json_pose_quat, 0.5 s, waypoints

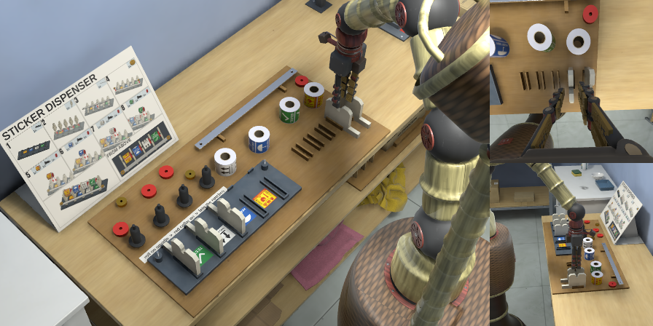R 480 -370 121, 0 -1 -100, -10 -100 1, 30. Base. Camera -102 821 1492, 38 -49 -79, -80 -60 -1
{"arm": {"position": [0.480, -0.370, 0.121], "rotation": [0.003, 0.999, -0.048, 0.001], "gripper": 0.030}, "base": [0.000, 0.000, 0.000]}

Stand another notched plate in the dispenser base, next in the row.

{"arm": {"position": [0.481, -0.370, 0.079], "rotation": [0.001, 0.999, -0.052, -0.001], "gripper": 0.000}}
